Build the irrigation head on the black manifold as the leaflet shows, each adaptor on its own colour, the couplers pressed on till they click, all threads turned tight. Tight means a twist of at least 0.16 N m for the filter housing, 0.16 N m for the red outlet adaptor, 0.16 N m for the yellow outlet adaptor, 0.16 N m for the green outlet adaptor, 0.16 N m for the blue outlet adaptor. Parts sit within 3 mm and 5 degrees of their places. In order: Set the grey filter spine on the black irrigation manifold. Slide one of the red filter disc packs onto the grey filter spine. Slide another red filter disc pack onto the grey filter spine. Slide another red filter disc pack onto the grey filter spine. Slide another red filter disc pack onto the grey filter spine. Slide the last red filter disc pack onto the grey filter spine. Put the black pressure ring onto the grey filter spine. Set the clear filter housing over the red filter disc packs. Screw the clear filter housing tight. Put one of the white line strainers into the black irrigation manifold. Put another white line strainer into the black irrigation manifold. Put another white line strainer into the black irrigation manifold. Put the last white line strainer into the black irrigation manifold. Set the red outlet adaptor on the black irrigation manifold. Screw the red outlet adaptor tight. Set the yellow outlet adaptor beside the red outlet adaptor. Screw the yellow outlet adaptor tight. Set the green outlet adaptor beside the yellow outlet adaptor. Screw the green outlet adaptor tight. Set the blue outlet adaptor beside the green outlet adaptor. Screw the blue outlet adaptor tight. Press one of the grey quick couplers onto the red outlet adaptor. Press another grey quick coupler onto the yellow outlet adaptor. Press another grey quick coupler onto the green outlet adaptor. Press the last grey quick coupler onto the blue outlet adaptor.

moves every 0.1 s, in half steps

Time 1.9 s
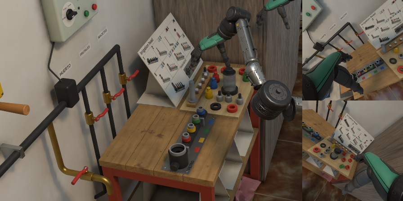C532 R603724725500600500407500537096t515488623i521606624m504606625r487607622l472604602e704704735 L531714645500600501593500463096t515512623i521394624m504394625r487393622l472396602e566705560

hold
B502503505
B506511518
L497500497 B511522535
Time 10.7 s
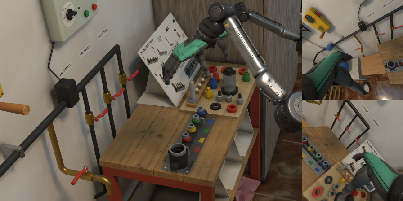C532 R538738693498600506401497516096t515488623i523606624m506606625r490540566l479539560e634733699 L506679565500600501600500498096t515512623i521394624m504394625r487393622l472396602e572683511

R509506493483510494500
R503502497491506495500
hold
R500498500500500500500
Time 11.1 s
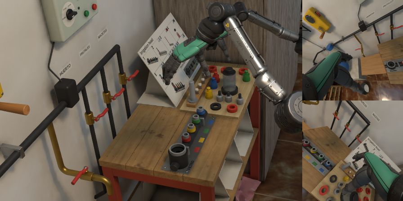C532 R538739692501600500402501520096t515488623i523606624m506606625r490540566l479539560e633733699 L506678565500600501600500498096t515512623i521394624m504394625r487393622l472396602e572683511

hold
hold
R500488500t500505501i500491501m500494500 L512512485500498500500
R495478502t500511501i500486501m500489500 L522528467
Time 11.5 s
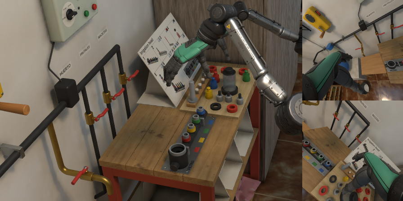C532 R538737692500600500402500519096t515491624i523600625m506603625r490540566l479539560e633733699 L508680563499600501600501499096t515512623i521394624m504394625r487393622l472396602e572684510

R477490511500502500500t500511501i501486501m500488500 L535542449500496500500e524528432
R455514520500506500500t500512500i501489500m500488500 L543550437500494500500e535532417
R437542529502510501500t500512500i500489500m500488500 L552558425499494497500e542540415
R429560533502514501500t500513500i500489500m500488500 L557562420499492497500e554546413
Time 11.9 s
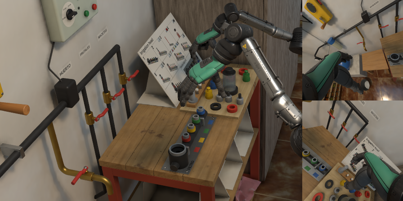C532 R529742697501600500403500524064t515506624i524584626m506587625r490540566l479539560e627731699 L517691550499600500600501503096t515512623i521394624m504394625r487393622l472396602e579691494

R427572534500514500500t500513500i500489500m500488500 L559564417501492498500
R429572533499514502500t500511500i500490500m500488500 L559564415501492498500
R442566526501512503500t500510500i500494500m500495500 L560566413499492497500
R457556519503510503500t500502500i500496500m500495500 L561564415499492497500
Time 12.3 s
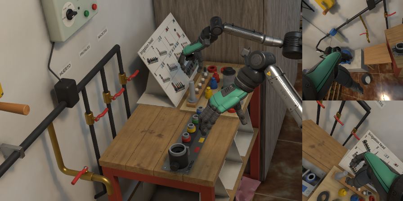C532 R516756703501600500406501533039t515520624i524573626m506575625r490540566l479539560e619733694 L529705532499600500600501509096t515512623i521394624m504394625r487393622l472396602e594700477

R475542512501506503500t500502500m500497500 L561562415501492498500
R487530506i500498500m500498500 L560562419501494498500
R495518502t500509499i499495499m500496499r500500498l500501498 L552554429499494497500
Rt500501500i500499500m500499500r500501500l501500500 L541542442
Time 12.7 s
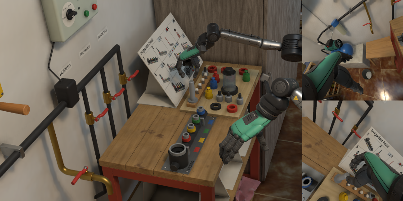C532 R513761704500600500406500534035t515522624i524570625m506572625r490540566l478539559e617734692 L539716518500600500599500513096t515512623i521394624m504394625r487393622l472396602e618698462

Rt500501500i500502500r500500501 L528528461500496500500
Rt500497500r500500501l500500501 L517520474
Rt500499500 L509510486
hold
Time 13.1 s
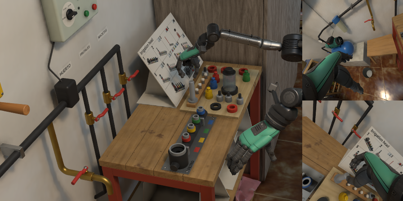C532 R513762704500600500406500534035t515522624i524572625m506572625r490540566l478539560e617734692 L544720512500600500599500515096t515512623i521394624m504394625r487393622l472396602e630691459

hold
hold
R515510501
R525526500
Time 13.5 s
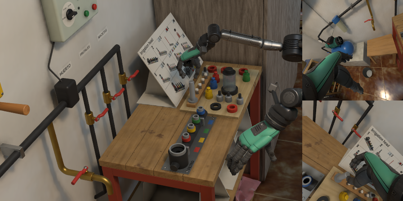C532 R515763704500600500406500534035t515522624i524572625m506572625r490540566l478539560e618735693 L544720512500600500599500515096t515512623i521394624m504394625r487393622l472396602e630691459

R523548502
R510566501
R504570501
R500560500
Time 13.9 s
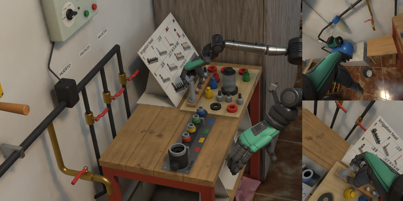C532 R517774704500600500406500534035t515522624i524572625m506572625r490540566l478539560e623738691 L544720512500600500599500515096t515512623i521394624m504394625r487393622l472396602e630691459

R500542500
R501526498
R500512500
hold
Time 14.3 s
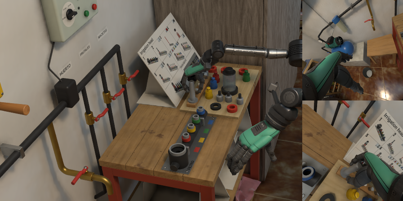C532 R517781705500600500406500534035t515522624i524572625m506572625r490540566l478539560e624740690 L544720512500600500599500515096t515512623i521394624m504394625r487393622l472396602e630691459

hold
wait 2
R501500498t500502500i500497500m500497500
R501502498t500504500i500495500m500495500
R500502500t500504500i500495500m500495500
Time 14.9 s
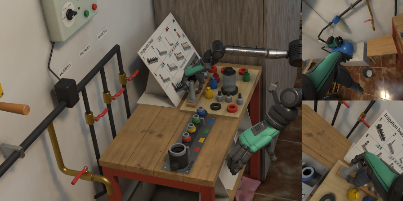C532 R517781704500600500406500534029t515524624i524569626m506568625r490540566l478539560e624740690 L544720512500600500599500515096t515512623i521394624m504394625r487393622l472396602e630691459

Rt500504500i500495500m500495500
Rt500503500i500495500m500495500
Rt500503500i500494500m500495500
Rt500504500i500494500m500495500
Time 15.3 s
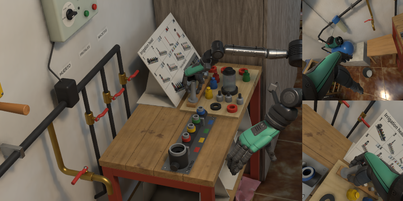C532 R517781704500600500406500534020t515528624i524563626m506562625r490540566l478539560e623740690 L544720512500600500599500515096t515512623i521394624m504394625r487393622l472396602e630691459

R500498500t500504500i500494500m500495500
R500490500t500499500i500499500m500495500
R502480501t500508498i499495498m500497498r500500499l501500499
R502468501t501517495i498492497m500494496r500500497l501500497
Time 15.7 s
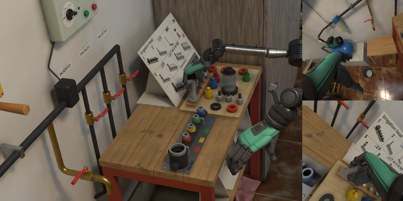C532 R517778704500600500406500534017t515528624i524560625m506560625r490540566l479539559e623739690 L544720512500600500599500515096t515512623i521394624m504394625r487393622l472396602e630691459

R501462496t501518495
R496456486t502516495r500500497l501500497
R493456470500496500500t502516495i499491497m500493497r500500497l501500498
R487462440500488500500t502516495m500492497l501500498
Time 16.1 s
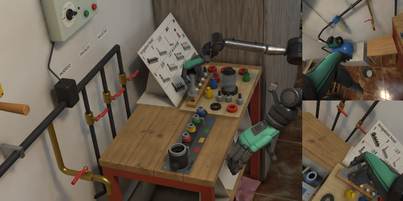C532 R516770700500600501405499533015t515530624i524560626m506560625r490540562l479539556e622738691 L544720512500600500599500515096t515512623i521394624m504394625r487393622l472396602e630691459

R480472412500482500500t502516495r500500497l500500498
R474478393500478500500t502517495i498490497l500500498
R471482384501478498500t502518494m499491496r500501497l500500498
R471484382500476500500l500501498
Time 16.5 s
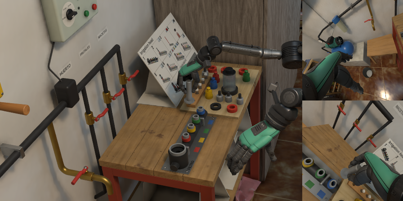C532 R510766678500600501402500518015t515530624i524560626m506560625r490540559l479540553e616739687 L544720512500600500599500515096t515512623i521394624m504394625r487393622l472396602e630691459

R471486382500476500500r500501498
R471486382500476500500t503519494i498489496m499490496l500501499
R471486382500476500500i498488496r499501498l500501499
R471484382500476500500
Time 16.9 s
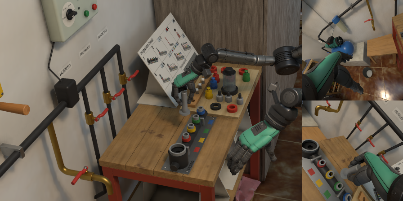C532 R504763654500600501400500501014t516530624i525560626m505559625r490541557l478541552e606740678 L544720512500600500599500515096t515512623i521394624m504394625r487393622l472396602e630691459

R471486382500476500500t502519494m500491496r500501499l500501499
R471484382499476502500
R471486382499478502500t502522492i497487495r500502499
R471486384500478500500
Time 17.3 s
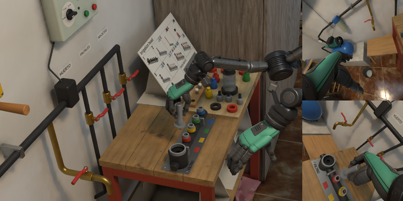C532 R499761632500600501401500486014t516530624i525560626m506559625r490542556l478542551e596738667 L544720512500600500599500515096t515512623i521394624m504394625r487393622l472396602e630691459

R474490387500478500500
R477496403499480502500
R481504421499484502500
R489514454
